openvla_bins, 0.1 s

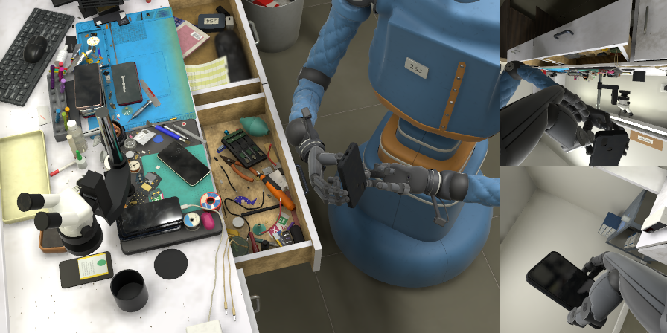R 227 31 1704, 83 24 -50, -49 74 -46, 72, tips 17 3 123, 28 92 124, 6 92 124, -14 43 56. L 294 39 1794, -75 0 -67, 64 25 -72, 28, tips 17 -25 124, 26 -69 125, 6 -69 124, -13 -40 67. Camera 1709, -3 -54 -84

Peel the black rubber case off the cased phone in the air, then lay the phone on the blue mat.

128 128 128 128 128 128 152 128 128 128 128 128 128 128 128 128 128 128 128 123 128 123 128 128 128 75 128 128 128 128 128 128 128 128 128 128 128 128
